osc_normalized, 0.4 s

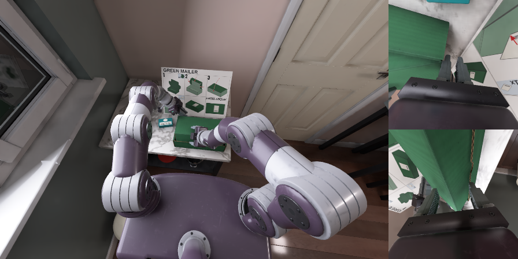R 406 60 908, 46 43 -78, -86 0 -50, 72. L 580 135 852, 6 -57 -82, 100 9 1, 16. Base. Camera 9 9 1649, 50 6 -86, 12 -99 0

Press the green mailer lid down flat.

[-0.075, -0.002, 0.003, -0.009, 0.408, -0.006, -0.80, 0.001, 0.004, 0.009, 0.000, 0.000, 0.000, 0.65, 0.000, 0.000, 0.000]
